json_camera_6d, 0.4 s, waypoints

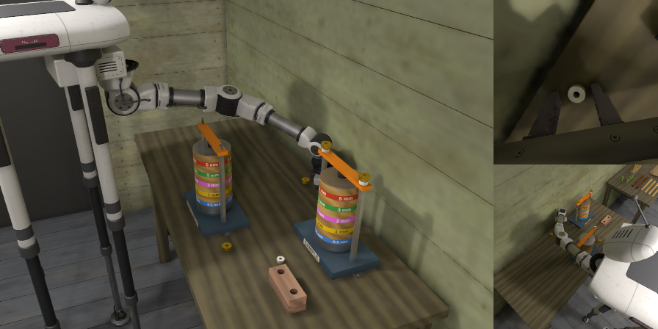R 291 119 1626, 20 83 53, -35 56 -75, 44. Base. Camera 1673, 0 -87 -49
{"arm": {"position": [0.291, 0.119, 1.626], "rotation": [0.916, 0.036, -0.399, -0.349, 0.561, -0.750], "gripper": 0.044}, "base": [0.000, 0.000, 0.000]}

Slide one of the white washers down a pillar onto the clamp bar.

{"arm": {"position": [0.292, 0.122, 1.627], "rotation": [0.917, 0.036, -0.398, -0.348, 0.563, -0.750], "gripper": 0.004}, "base": [0.000, 0.000, 0.000]}
